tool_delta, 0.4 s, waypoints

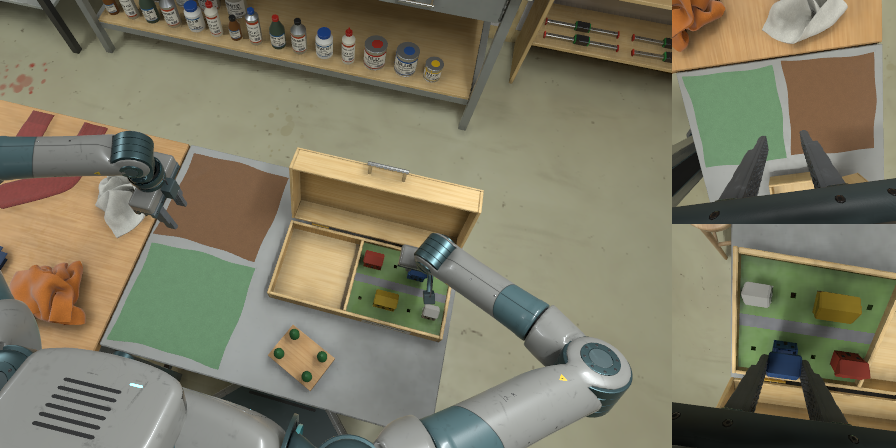R 218 1160 382, 5 98 20, -97 -1 25, 47. L -374 1011 470, 0 100 0, 25 0 97, 49. Base. Camera 1265, 0 92 40, 100 0 0

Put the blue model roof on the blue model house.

R500499509500499500495 L500500500 B500500500
